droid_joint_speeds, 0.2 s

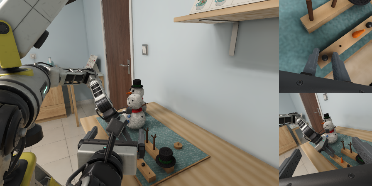R joints -19 24 37 143 -67 76 -42, 285 -179 270, 41 91 -7, 91 -41 -5, 110. L joints 77 44 -106 127 -140 57 58, 386 69 47, 40 -33 -86, -64 -77 0, 28. Torso joints 386. Base. Camera 205 -544 498, 35 89 -31, 93 -37 -2

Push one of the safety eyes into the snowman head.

[0.00, 0.00, 0.00, 0.00, 0.00, 0.00, 0.00, 0.00, 0.00, 0.00, 0.00, 0.00, 0.00, 0.00, 0.00, 1.00, 0.000, 0.000, 0.000, 0.00]
